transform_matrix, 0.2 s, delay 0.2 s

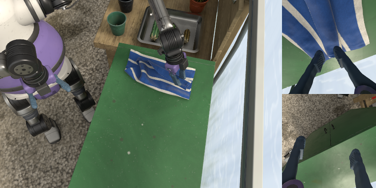R 440 66 1190, 0 0 -100, 0 100 0, 100. L 550 533 1039, 32 14 -94, -41 91 0, 22. Camera 876 136 1886, -37 24 -90, 52 85 1
right matrix: -1.000 0.000 0.000 0.440 0.000 1.000 0.001 0.066 0.000 0.001 -1.000 1.190; gripper: 0.100
left matrix: -0.854 -0.413 0.318 0.550 -0.388 0.911 0.140 0.533 -0.347 -0.003 -0.938 1.039; gripper: 0.022

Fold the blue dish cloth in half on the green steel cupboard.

right matrix: -1.000 0.000 0.000 0.440 0.000 1.000 0.001 0.067 0.000 0.001 -1.000 1.190
left matrix: -0.854 -0.414 0.314 0.549 -0.389 0.910 0.141 0.533 -0.344 -0.002 -0.939 1.023
